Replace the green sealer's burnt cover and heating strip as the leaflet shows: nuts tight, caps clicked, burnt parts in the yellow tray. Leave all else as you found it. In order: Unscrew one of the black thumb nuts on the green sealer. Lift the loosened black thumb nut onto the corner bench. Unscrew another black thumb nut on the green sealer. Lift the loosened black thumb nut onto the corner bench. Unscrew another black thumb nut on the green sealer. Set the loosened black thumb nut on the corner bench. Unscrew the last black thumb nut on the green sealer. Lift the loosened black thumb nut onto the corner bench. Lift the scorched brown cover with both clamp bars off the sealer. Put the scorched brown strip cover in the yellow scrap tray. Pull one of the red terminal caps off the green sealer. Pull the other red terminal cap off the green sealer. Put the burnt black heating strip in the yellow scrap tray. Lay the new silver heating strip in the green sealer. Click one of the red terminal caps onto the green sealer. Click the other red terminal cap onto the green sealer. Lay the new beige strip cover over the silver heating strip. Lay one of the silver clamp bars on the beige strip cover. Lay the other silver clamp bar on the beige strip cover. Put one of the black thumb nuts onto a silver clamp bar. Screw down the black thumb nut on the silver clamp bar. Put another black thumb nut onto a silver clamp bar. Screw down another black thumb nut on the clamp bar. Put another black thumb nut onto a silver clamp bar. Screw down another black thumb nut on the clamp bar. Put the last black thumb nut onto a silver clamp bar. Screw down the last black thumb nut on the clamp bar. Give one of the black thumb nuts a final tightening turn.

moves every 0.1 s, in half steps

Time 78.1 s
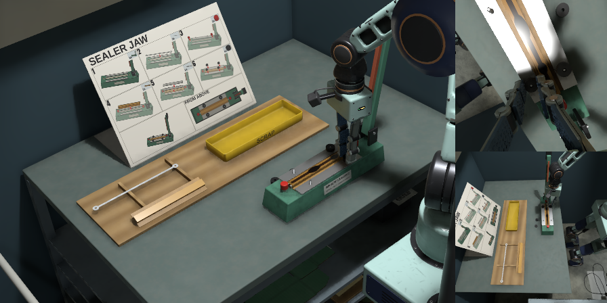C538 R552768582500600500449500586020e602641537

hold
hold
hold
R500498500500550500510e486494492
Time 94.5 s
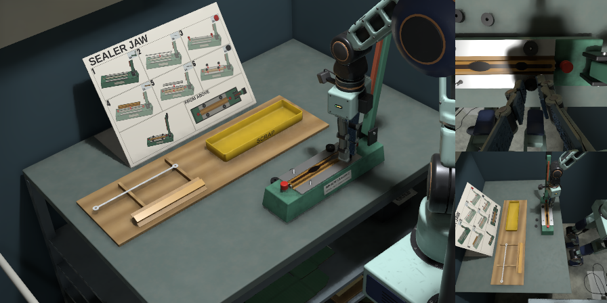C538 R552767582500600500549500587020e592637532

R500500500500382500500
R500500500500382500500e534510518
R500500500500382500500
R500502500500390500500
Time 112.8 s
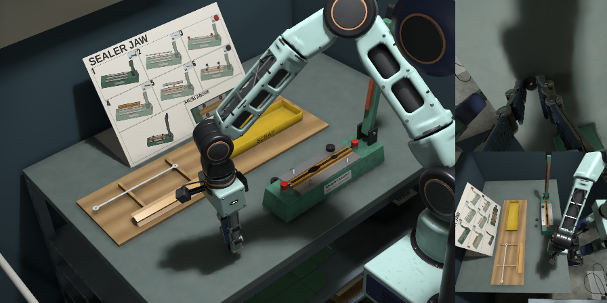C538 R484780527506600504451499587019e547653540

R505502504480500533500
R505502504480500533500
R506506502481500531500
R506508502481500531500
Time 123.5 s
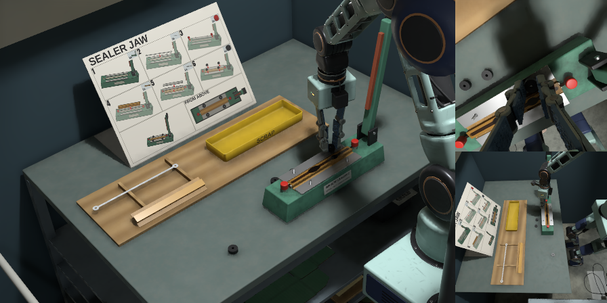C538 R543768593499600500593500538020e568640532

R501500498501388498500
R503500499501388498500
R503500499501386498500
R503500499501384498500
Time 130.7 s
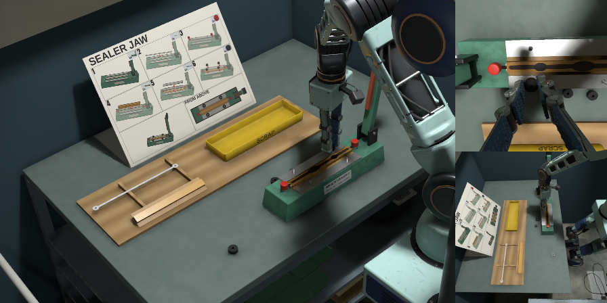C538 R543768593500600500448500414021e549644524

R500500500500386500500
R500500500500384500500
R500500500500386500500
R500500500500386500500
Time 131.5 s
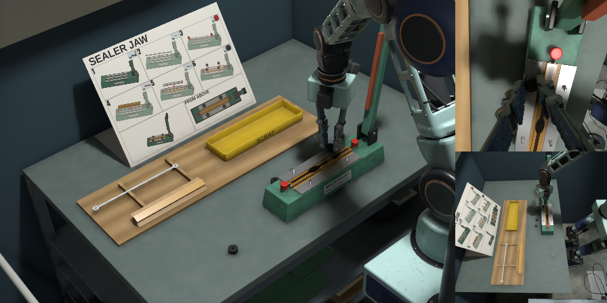C538 R543768593500600500593500464020e562640529

R501500498499386497500
R501500498501386498500
R501500498501386498500
R501500498499386497500
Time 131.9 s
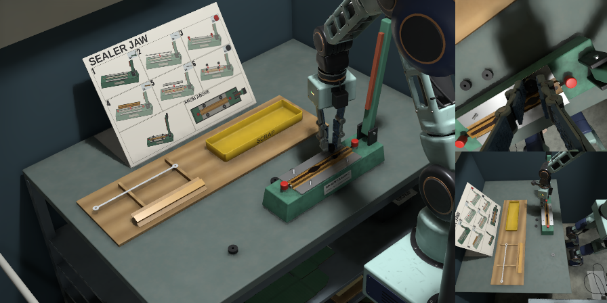C538 R543768593499600501593500537020e568639531

R501500498499386497500
R501500498499386497500
R503500499501384498500
R503500499501386498500
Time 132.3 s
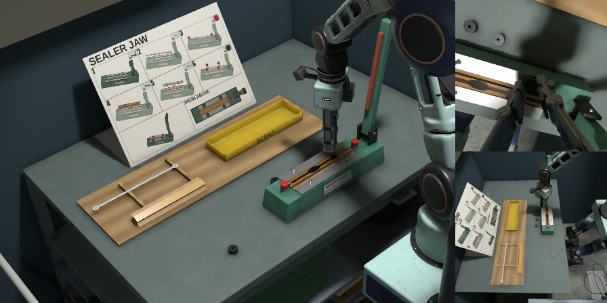C538 R543768593500600500521500598020e573640534

R503500499501394498500
R502500501500434500500
hold
R502500501500496500500
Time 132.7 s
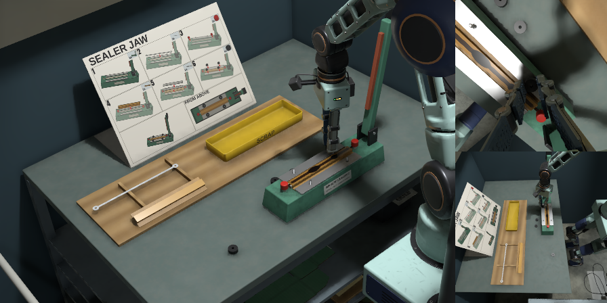C538 R543768593500600500481500598020e576640535

hold
hold
R502500501500550500510
R502500501500598500509
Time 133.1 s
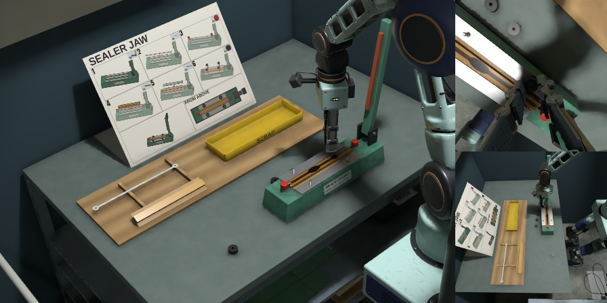C538 R543768593500600500505500600024e575640535

R502500501500616500500
R500500500500616500500
R500500500500616500500
R498500499500616500500
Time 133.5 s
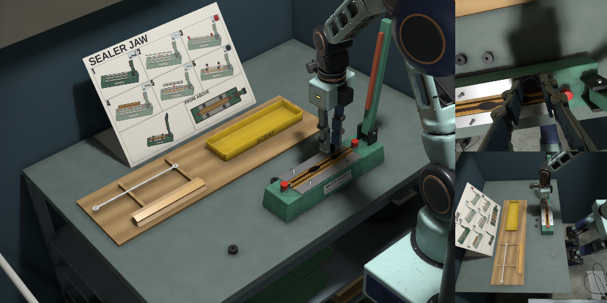C538 R544768593500600500579500561030e570639533

R498500499500614500500
R500500500500614500500
R500500500500616500500
R500500500500614500500
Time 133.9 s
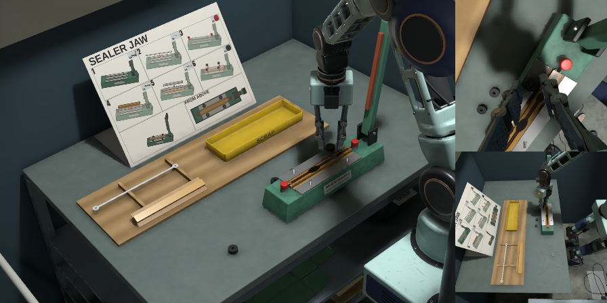C538 R543768593500600500598500480030e565640530

R500500500500616500500
R500500500500616500500
R500498500502614501500
R500500500502614501500
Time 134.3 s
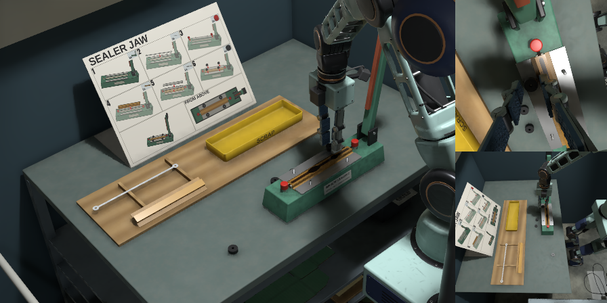C538 R543767593500600500547500412030e559641528

R500500500500614500500
R500500500500614500500
R500500500500612500500
R500500500500614500500
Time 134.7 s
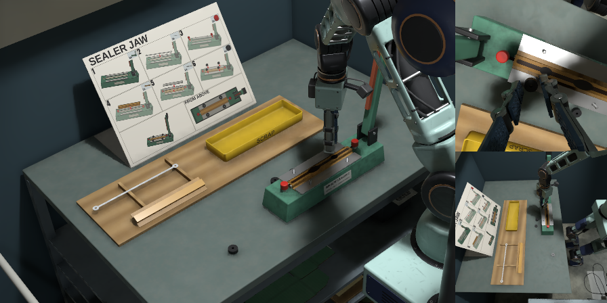C538 R544767593500600500464500407030e553642525

R500500500500614500500
R500500500500598500482
R500500500500518500500
R500500500500432500500
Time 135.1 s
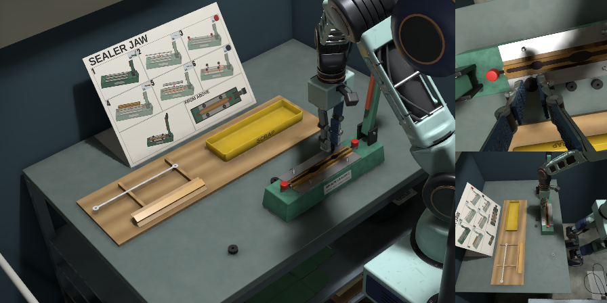C538 R543767593500600500432500427021e548644524

R500500500500392500500
R500500500500386500500
R500500500500386500500
R500500500500384500500
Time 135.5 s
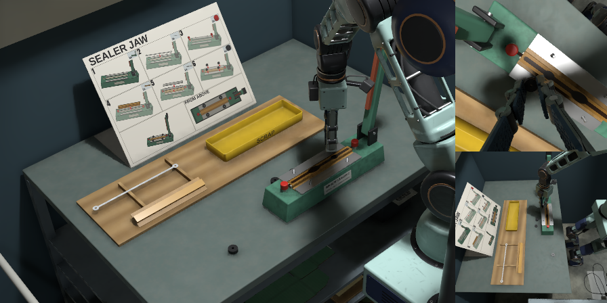C538 R543767593500600500511500401020e555642526

R500500500500386500500
R500500500500386500500
R500500500500386500500
R500500500498386499500
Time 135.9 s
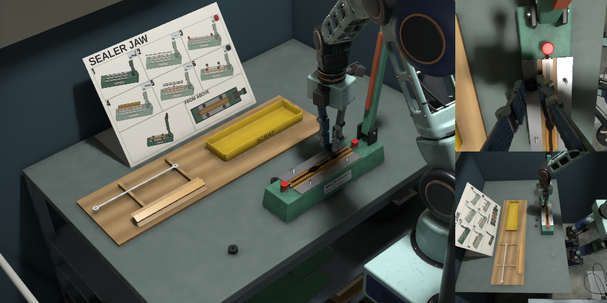C538 R543767593500600500583500444020e561640529

R500500500498384499500
R500500500500386500500
R501500498501386498500
R501500498501386498500
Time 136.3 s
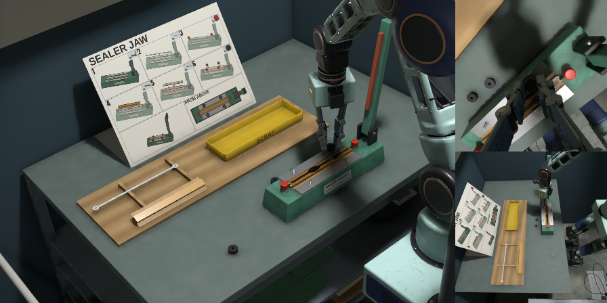C538 R543767593500600500596500527020e567639531

R500500500499386497500
R500500500499384497500
R501500498501384498500
R503500499500386500500
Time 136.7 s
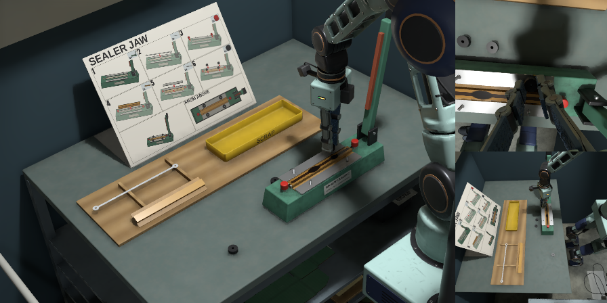C538 R543767593500600500552500586020e572639533

R502500501500384500500
R502500501500394500500
R502500501500436500500
R502500501500476500500
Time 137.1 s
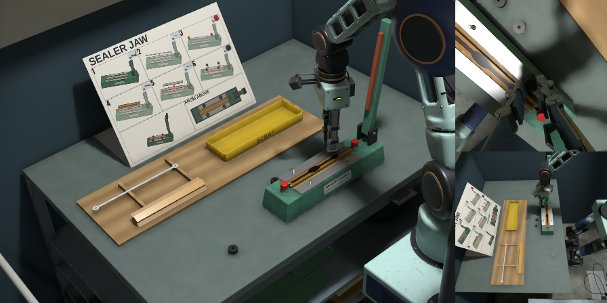C538 R543767593500600500481500598020e576640535

hold
hold
R502500501500550500510
R502500501500598500500
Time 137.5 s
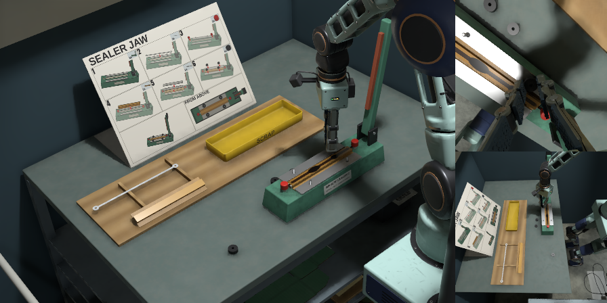C538 R544767593500600500505500600024e575640535

R500500500500614500500
R498500499500616500500
R498500499500616500500
R500500500500614500500
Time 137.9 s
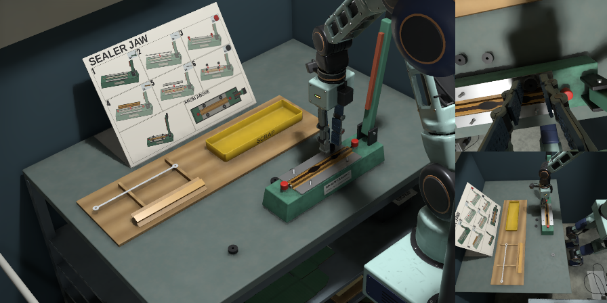C538 R543767593500600500580500560030e570639533

R500500500500616500500
R500500500500614500500
R500500500500614500500
R500500500500616500500
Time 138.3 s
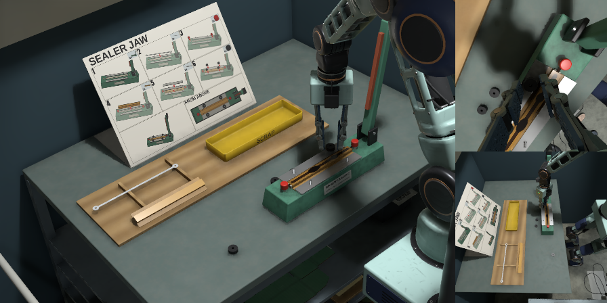C538 R543767593500600500599500490030e565640530

R500500500500616500500
R498500499502614501500
R498500499502612501500
R500500500500614500500
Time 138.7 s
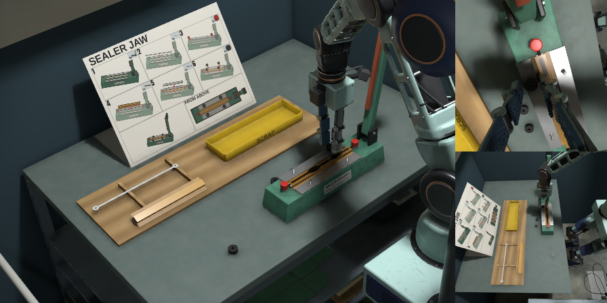C538 R543767593500600500547500412030e560640528

R500500500500614500500
R500500500500614500500e465508486
R500500500500612500500
R500500500502614501500
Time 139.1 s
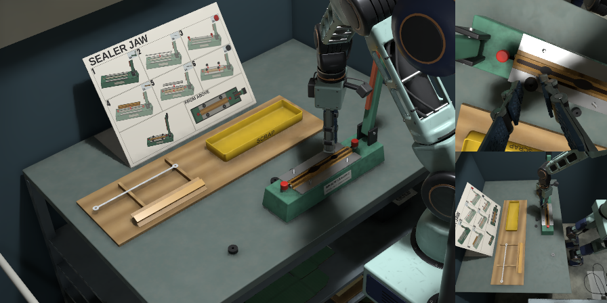C538 R543767593500600500464500407030e552642525

R500500500502614501500
R500500500500600500482
R500500500500518500500
R500500500500432500500
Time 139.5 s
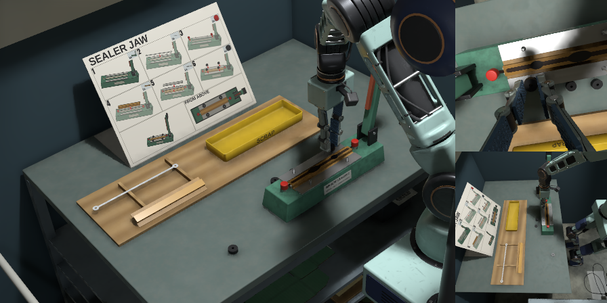C538 R543767593500600500432500427020e548644523

R502498501500392500500
R500498500500384500500
R500498500500384500500
R500498500500386500500
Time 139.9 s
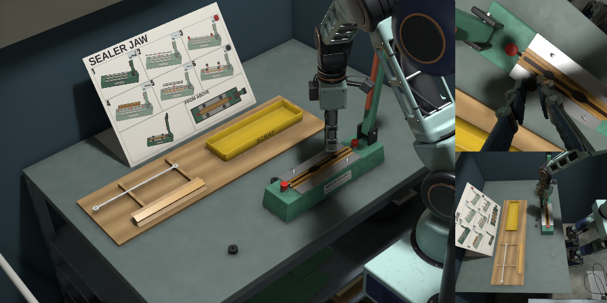C538 R543767593500600500511500401019e555641526

R500498500498384499490
R500498500501386498500
R500498500501386498500
R500498500498384499500
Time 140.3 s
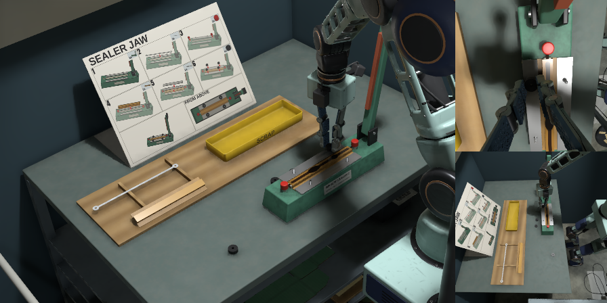C538 R543767593500600500583500444019e561640528

R500498500498386499500
R500498500500384500500
R500498500501386498500
R500498500501386498500
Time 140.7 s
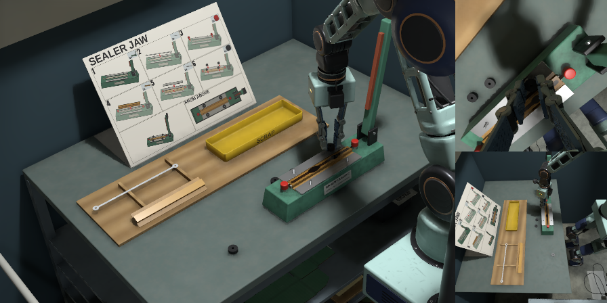C538 R543767593500600500596500527019e566639531

R500498500501384498500
R500500500499386497500
R500500500498388499500
R500500500500384500500
